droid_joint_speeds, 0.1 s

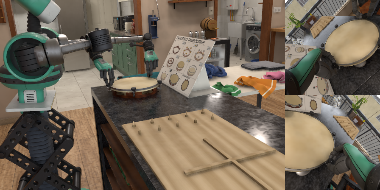R joints 103 -9 -99 94 85 -116 160, 350 85 66, 2 -3 -100, 49 -87 3, 17, tips 16 30 124, 24 61 125, 6 63 125, -10 42 56, -22 42 51. L joints 91 31 -84 43 124 -86 -85, 600 200 67, -1 -3 -100, 9 99 -3, 17, tips 15 -31 124, 23 -64 125, 6 -63 125, -10 -43 56, -22 -42 51. Torso joints 280. Base. Camera 258 -1365 444, 18 94 -30, 98 -20 -6

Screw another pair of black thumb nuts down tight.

[0.16, 0.03, -0.07, 0.14, 0.04, 0.15, -0.14, 0.83, -0.009, -0.025, 0.005, 0.000, 0.016, 0.001, 0.004, 0.016, 0.005, 0.000, 0.000, 0.000, 0.000, 0.000, 0.000, 0.00, 0.17, 0.01, 0.30, -0.02, 0.19, 0.29, 0.82, 0.000, 0.026, 0.005, 0.000, -0.016, 0.005, 0.000, -0.011, 0.005, 0.000, 0.000, 0.000, 0.000, 0.000, 0.000, 0.002, 0.000, 0.000, 0.00]
